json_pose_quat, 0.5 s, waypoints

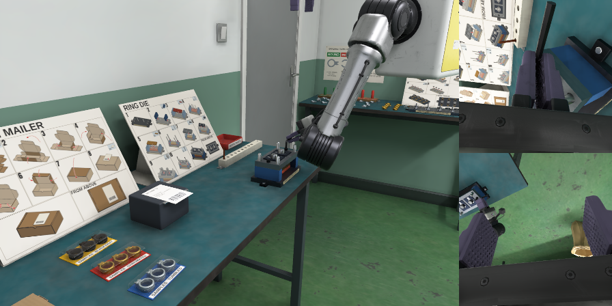R 598 -169 1394, 0 0 -100, 0 -100 0, 94. L 365 165 915, 82 27 -50, -48 -14 -87, 6. Base. Camera -418 1217 1271, 69 -65 -31, -68 -73 0
{"right": {"position": [0.598, -0.169, 1.394], "rotation": [0.000, -1.000, 0.000, -0.001], "gripper": 0.094}, "left": {"position": [0.365, 0.165, 0.915], "rotation": [0.407, -0.697, 0.513, -0.292], "gripper": 0.006}, "base": [0.000, 0.000, 0.000]}

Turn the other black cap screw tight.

{"right": {"position": [0.598, -0.170, 1.393]}, "left": {"position": [0.368, 0.165, 0.919], "rotation": [0.415, -0.722, 0.483, -0.269], "gripper": 0.000}, "base": [0.000, 0.000, 0.001]}
